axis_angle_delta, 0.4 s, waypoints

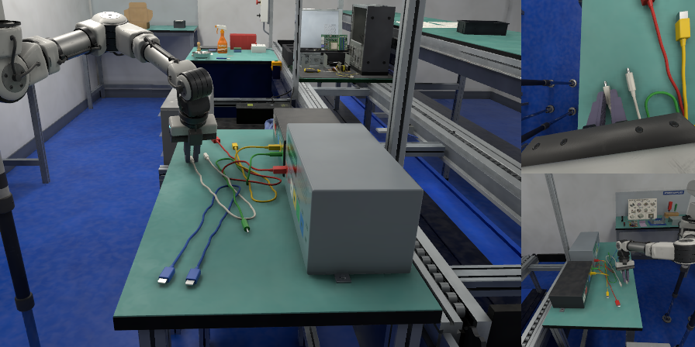R 628 140 16, -10 38 -92, 97 24 0, 10. Base. Camera 733 -1011 428, 6 93 -37, 100 -6 2

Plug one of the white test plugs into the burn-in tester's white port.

position: 1.3 -3.2 5.9; rotation: -0.01 -0.01 -1.00 6.5; gripper: 0.0
base: 0.0 0.0 0.0
